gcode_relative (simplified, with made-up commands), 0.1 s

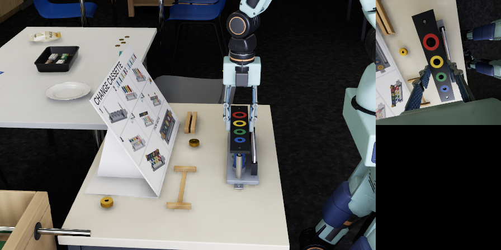R 373 -92 913, 0 0 -100, -100 0 0, 49. Base. Camera 408 1173 1548, 8 -89 -45, -100 -8 -2

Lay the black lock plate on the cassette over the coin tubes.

G91 G1 X0.0 Y0.0 Z0.0 A0.0 B0.0 C0.0 S39.3
